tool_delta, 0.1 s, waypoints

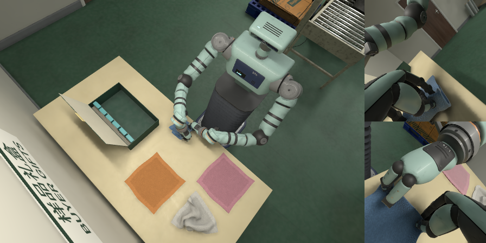R 102 1213 444, -19 97 18, 70 26 -67, 3, tips 14 33 103, 14 49 105, 2 48 105. L 154 1213 497, -18 97 18, 71 25 -66, 2, tips 14 -31 104, 24 -44 104, 4 -48 105. Base. Camera 1257, 7 91 41, 100 -7 0

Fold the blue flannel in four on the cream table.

R500508503496499500498t502523488i503484493m501491496 L501508504496500501498t503474487i492514493m501508496 B500500500
